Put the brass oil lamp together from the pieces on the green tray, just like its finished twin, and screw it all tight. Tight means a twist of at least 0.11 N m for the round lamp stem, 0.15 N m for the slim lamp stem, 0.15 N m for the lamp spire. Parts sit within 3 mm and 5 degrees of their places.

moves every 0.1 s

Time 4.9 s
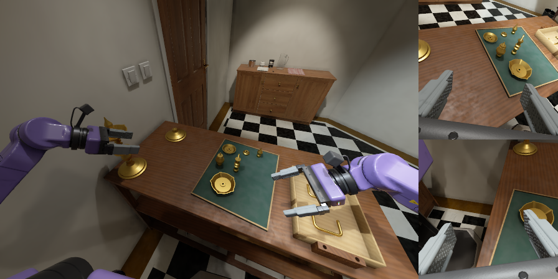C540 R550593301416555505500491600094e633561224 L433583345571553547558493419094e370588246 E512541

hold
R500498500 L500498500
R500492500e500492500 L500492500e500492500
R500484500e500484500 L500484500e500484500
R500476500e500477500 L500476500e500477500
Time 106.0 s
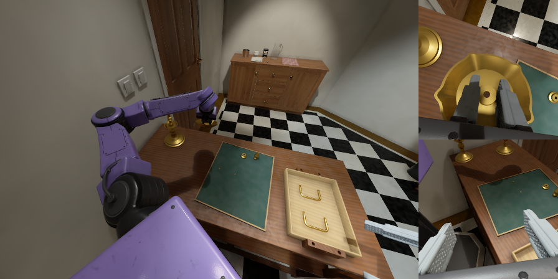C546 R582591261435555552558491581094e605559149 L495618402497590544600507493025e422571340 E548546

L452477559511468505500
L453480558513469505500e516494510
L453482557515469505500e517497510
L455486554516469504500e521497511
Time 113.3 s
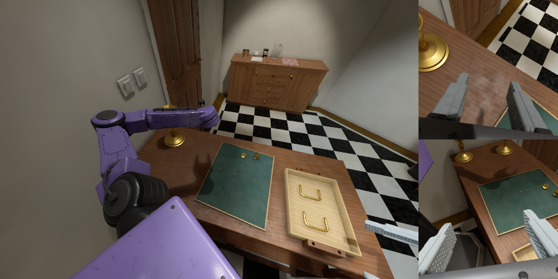C545 R582591261435555552558491581094e605559149 L494624401490574566599500514054e421574340 E548546

Re500500499 L562544481501525498500e529496517
L561545481501525498500
L561545481502525497500
L562545482503525497500
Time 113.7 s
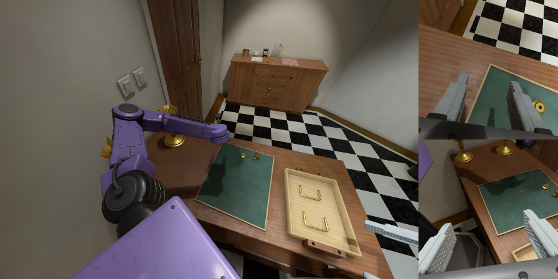C545 R582591261435555552558491581094e605559149 L520642394515573567598498480054e434572347 E548546

L561545483505525497500
L560543484506525497500
L556540486506524497500
L549533488506522497500
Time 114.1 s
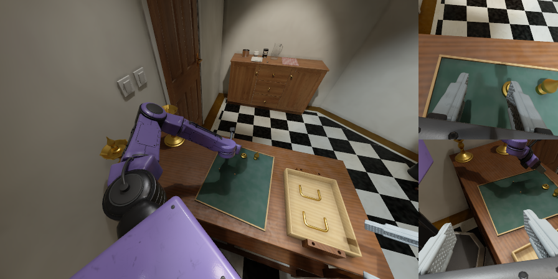C545 R582591261435555552558491581094e605559149 L542658388537567564587498451054e450576352 E548546

L540527490506519498500
L528518493505514498500
L517512495503509499500
L508506498
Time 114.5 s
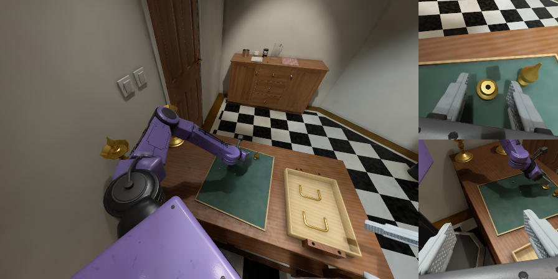C545 R582591261435555552558491581094e605559149 L553666386550562560577500436054e459581352 E548546

hold
hold
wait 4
L499500501
hold
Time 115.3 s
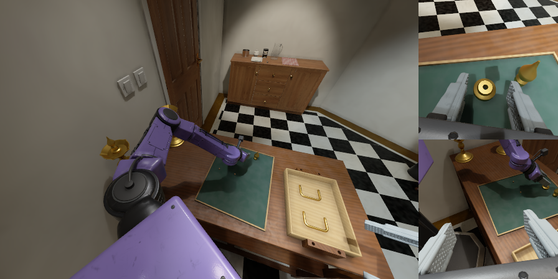C545 R582591261435555552558491581094e605559149 L554666386551562559576500435054e459581352 E548546

hold
hold
L502503502501500499506
L504506504
L507514508
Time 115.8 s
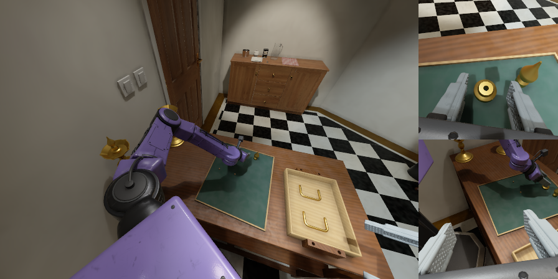C545 R582591261435555552558491581094e605559149 L555667387551561560576500435054e460582352 E548546

L509519509
L508521509
L505519505
L502513503
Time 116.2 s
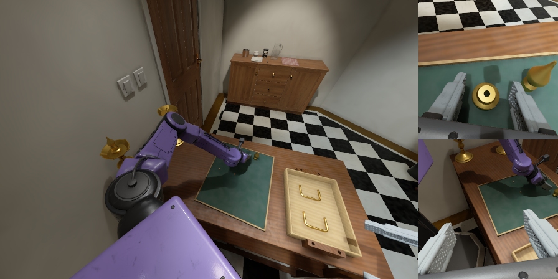C545 R582591261435555552558491581094e605559149 L557674389551561560576500435060e465586352 E548546

L500507501
L500503500
hold
hold
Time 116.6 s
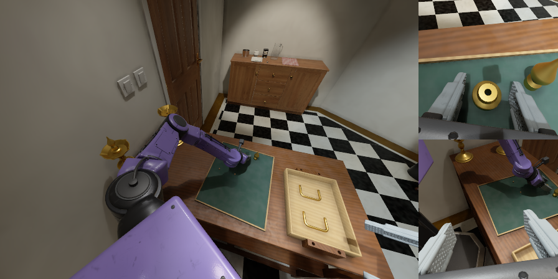C545 R582591261435555552558491581094e605559149 L558677390552561560576500435060e466587351 E548546

hold
L500500500500500500460
L500500500500500500460
L500500500500500500460
L500500500500500500490
L500500500500500500490
L500500500500500500490
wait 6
L500497500
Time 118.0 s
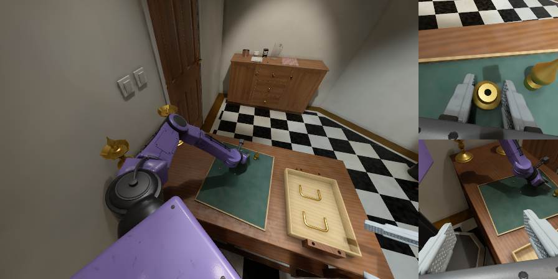C545 R582591261435555552558491581094e605559149 L558677390552561560576500435039e466588351 E548546

L500494500
L499487500
L496480500499499501500
L492470501499496501500
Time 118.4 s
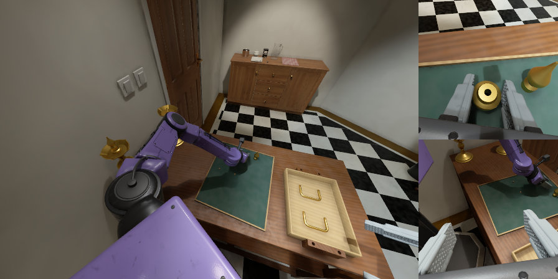C546 R582591261435555552558491581094e605559149 L557674390551561560576500435039e465585352 E548546

L488463503499493501500
L480456506499490501500
L472452508498489501500
L462448510498488501500
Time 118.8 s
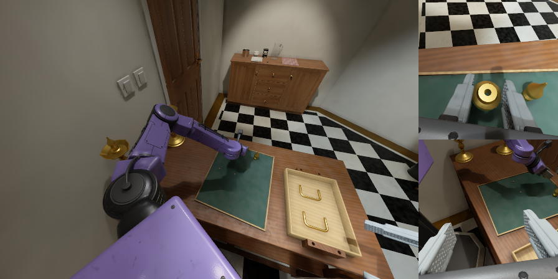C545 R582591261435555552558491581094e605559149 L550658392544563564582500443039e456576352 E548546

L455448511498487501500
L448450512499487501500
L444453514499486501500
L441456515499486500500
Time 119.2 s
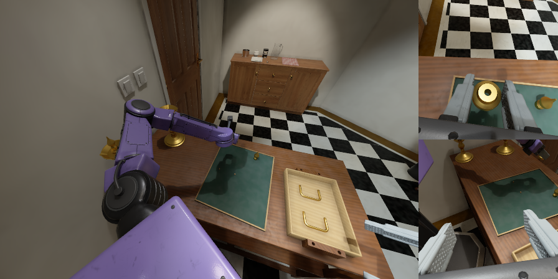C545 R582591261435555552558491581094e605559149 L532639396533565569590500457039e438571348 E548546

L439459515500486500500
L436462515500487501500
L434464516500487501500
L433467517500487501500e458519467
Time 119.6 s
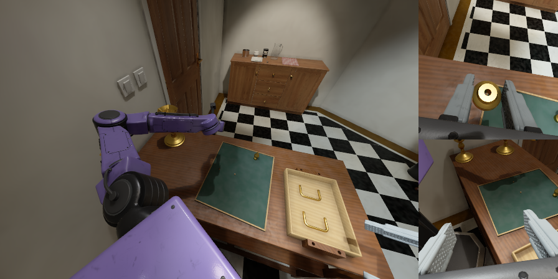C545 R582591261435555552558491581094e605559149 L509625401521566573596500473039e419575338 E548546

L432470517501486500500
L429473517501486501500
L428475517501486501500
L428479517502486501500
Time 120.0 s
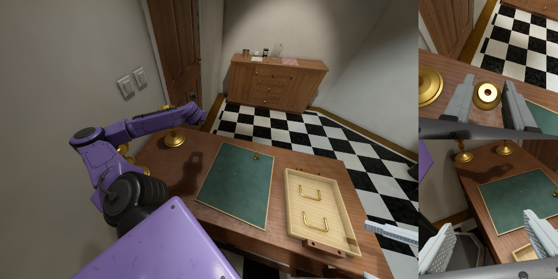C545 R582591261435555552558491581094e605559149 L484615407508565575599500489039e406582325 E548546

L429482517502486500500
L431486516502487500500
L435489515502487500500
L444493513502488501500
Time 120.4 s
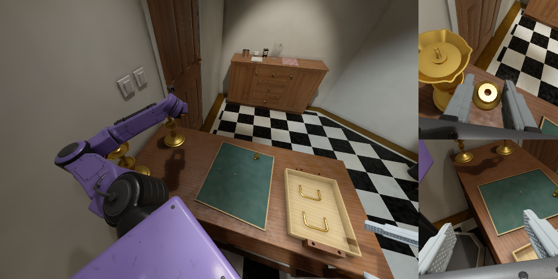C545 R582591261435555552558491581094e605559149 L462609412498564577600500503039e400588314 E548546

L455496510502489501500
L469498507502492500500
L481499504502495500500
L490499502501497500500
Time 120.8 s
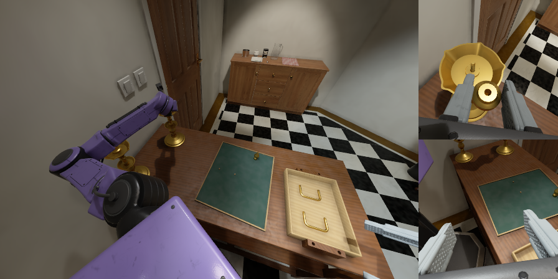C546 R582591261435555552558491581094e605559149 L446608416488562577599500516039e399589311 E548546

hold
hold
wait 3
L501499499
hold
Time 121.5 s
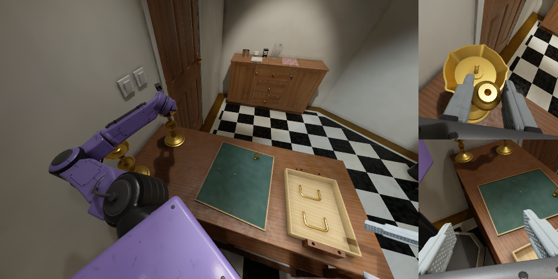C545 R582591261435555552558491581094e605559149 L445608416487562577599500517039e399589311 E548546

hold
hold
L496500507
L491500515
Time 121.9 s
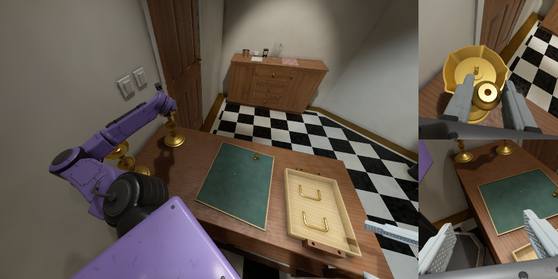C545 R582591261435555552558491581094e605559149 L445608418487562577599500517039e399589311 E548546

L484501525
L481501531e505494512
L483502527
L489503518
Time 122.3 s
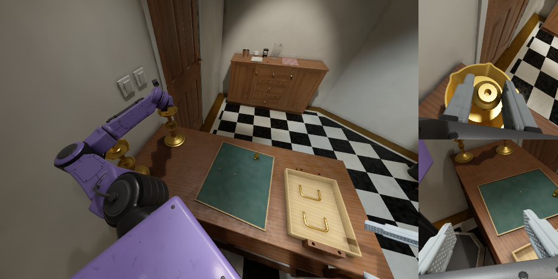C546 R582591261435555552558491581094e605559149 L438609427487562577599500517039e401587315 E548546

L495504508
L498506503
L500507500
L500508500
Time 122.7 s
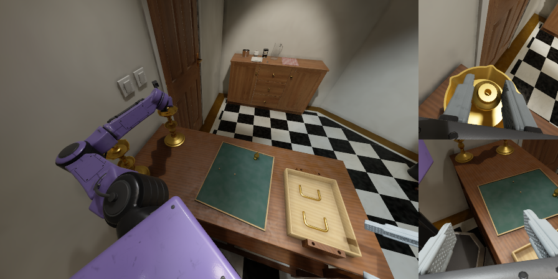C545 R582591261435555552558491581094e605559149 L438611429487562577599500517039e401588316 E548546

L499507500
L499505500
L500503499
hold
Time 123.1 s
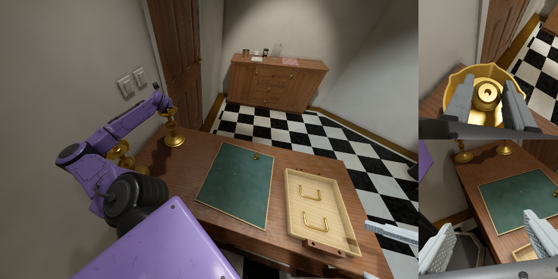C546 R582591261435555552558491581094e605559149 L438613429487562577599500517039e401588315 E548546

hold
hold
L500502500
L500506500
L500510500
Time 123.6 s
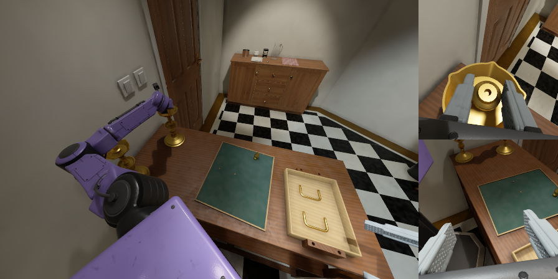C545 R582591261435555552558491581094e605559149 L438614429487562577599500517039e401588315 E548546

L500512500
L500510499
L500506499
L500503499
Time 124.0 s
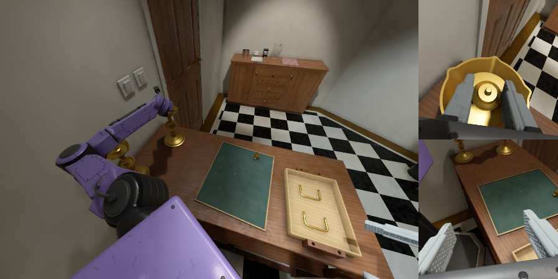C546 R582591261435555552558491581094e605559149 L437618429487562577599500517039e401589315 E548546

hold
hold
hold
L500501500500500500514
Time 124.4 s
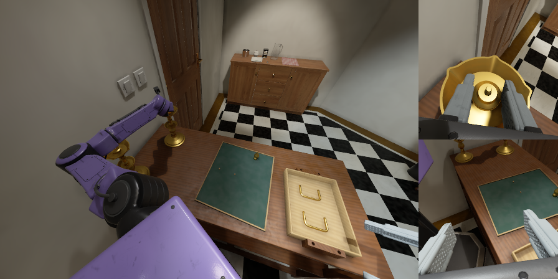C545 R582591261435555552558491581094e605559149 L437618429487562578599500517039e401589315 E548546

L500501500500500500511
hold
hold
L500499500
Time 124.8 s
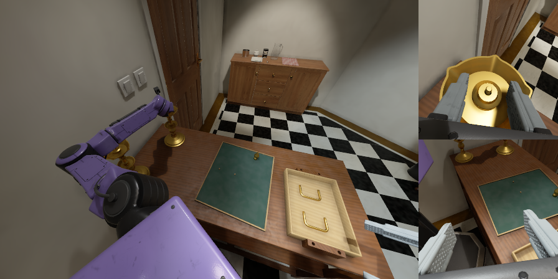C545 R582591261435555552558491581094e605559149 L437619429487562578599500517050e401589315 E548546

hold
hold
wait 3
L501497497500500500504
L501493493
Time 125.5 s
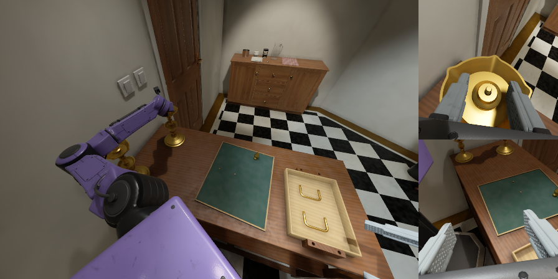C545 R582591261435555552558491581094e605559149 L438618429487562578599500517054e401589315 E548546

L502486486
L504480479
L509475472498500500500
L516474468497501500500
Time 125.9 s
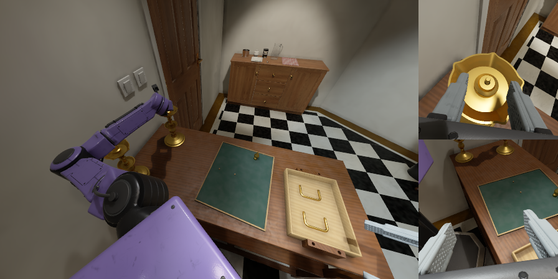C545 R582591261435555552558491581094e605559149 L439612422487562577599500517054e399589311 E548546

L526480466494501500500
L537487466491501500500
L549496467489501500500
L559504468487502500500
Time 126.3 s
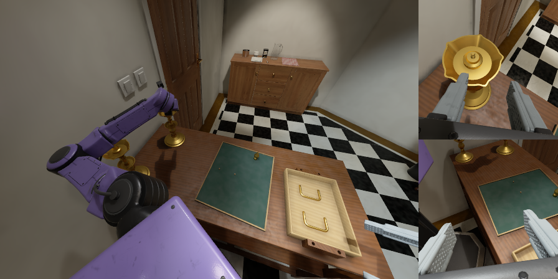C545 R582591261435555552558491581094e605559150 L449606411488567573599501516054e399586313 E548546

L566511471486502500500
L569515473486503500500
L571518477486503500500
L572521480487503500500
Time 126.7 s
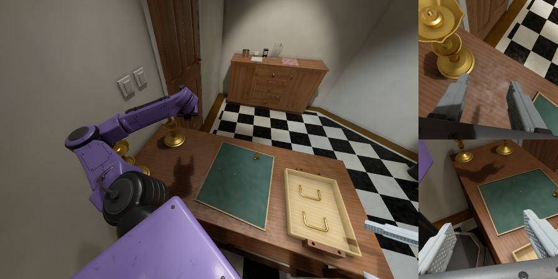C545 R582591261435555552558491581094e605559149 L473610400490578561599503512054e408579328 E548546

L572522483487502499500
L572523484487503499500
L572523486487503499500
L572524487487503499500
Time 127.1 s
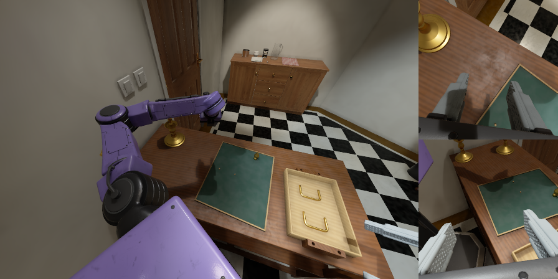C545 R582591261435555552558491581094e605559149 L502619393491588546600505508054e427570343 E548546

L572525488487503498500e564490526
L572526489487503498500e563500520
L571527490487503497500e566505515
L571527490487503497500
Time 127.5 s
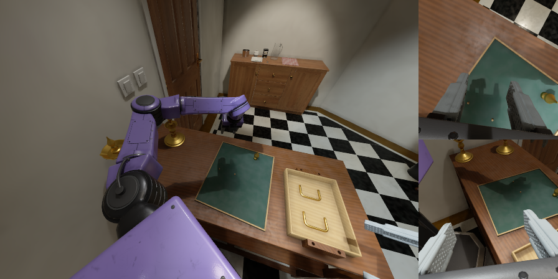C545 R582591261435555552558491581094e605559149 L529629389493595531600506504054e451568352 E548546

L571527491487503497500
L570528490488504497500
L568528491488504497500
L563527491488503497500
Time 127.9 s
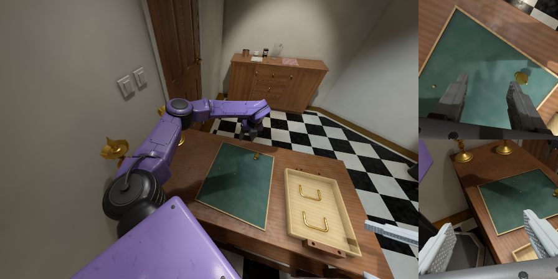C545 R582591261435555552558491581094e605559149 L554639386496599515600504500054e478572351 E548546

L554524492489503497500
L543520493491503497500
L530513495494502497500
L518508498496501498500
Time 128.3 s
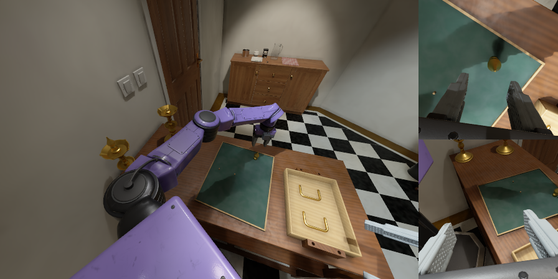C545 R582591261435555552558491581094e605559149 L571647382499600502600501496054e498579343 E548546

L508504500
hold
hold
hold
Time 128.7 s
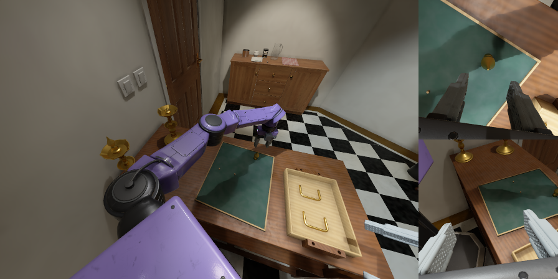C545 R582591261435555552558491581094e605559149 L574648382500600500600500496054e502580341 E548546

hold
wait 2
L499500501
hold
hold
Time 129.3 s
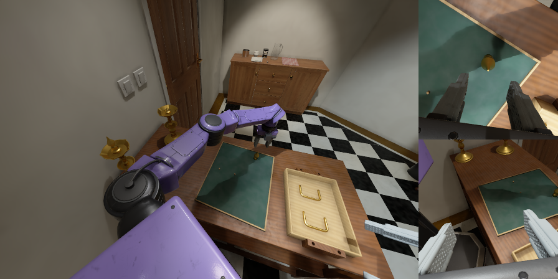C545 R582591261435555552558491581094e605559149 L574648383500600500600500496054e502580341 E548546

hold
hold
R500505500e500505500 L500505500e500506500
R500514500e500513500 L500513500e500515500
R500522500e500521500 L500522500e500522500
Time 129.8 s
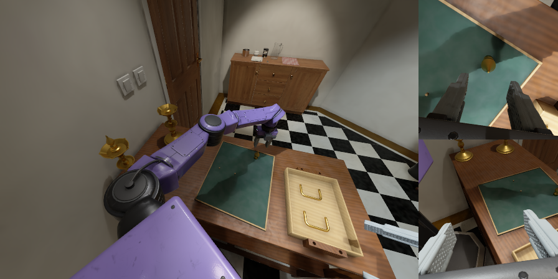C545 R582591261435555552558491581094e605558150 L574648383500600500600500496054e502579341 E548546

R500524500e500525500 L500524500e500525500
R500521500e500522500 L500521500e500522500
R500513500e500514500 L500513500
hold
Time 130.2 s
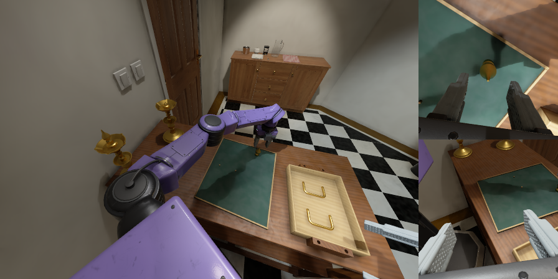C546 R582591261435555552558491581094e605559149 L573648383500600500600500496054e501580341 E548546

hold
hold
hold
R500500500 L500504500
L500509500
